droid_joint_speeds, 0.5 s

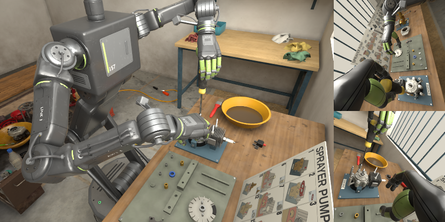R joints 44 46 -33 103 92 -69 -21, 477 -140 1013, -2 33 -95, 49 83 27, 46, tips 15 16 124, 23 77 125, 6 77 125, -10 40 66, -21 39 59. L joints 112 46 -96 116 101 -57 12, 419 70 1118, 1 1 -100, -49 87 1, 24, tips 11 -27 124, 17 -64 125, 3 -66 126, -13 -60 121, -28 -62 109. Torso joints 450. Base. Camera 651 -596 1476, -40 70 -60, 87 48 -2

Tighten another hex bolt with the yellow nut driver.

[0.00, 0.00, 0.00, 0.00, 0.00, 0.00, 0.00, 0.52, 0.000, 0.000, 0.000, 0.000, 0.000, 0.000, 0.000, 0.000, 0.000, 0.000, 0.000, 0.000, 0.000, 0.000, 0.000, -0.07, 0.01, 0.04, -0.05, 0.11, -0.01, -0.26, 0.91, 0.002, 0.001, 0.001, 0.000, 0.000, 0.000, -0.002, 0.002, -0.002, 0.000, 0.000, 0.000, 0.000, 0.000, 0.000, 0.000, 0.000, 0.000, 0.000]
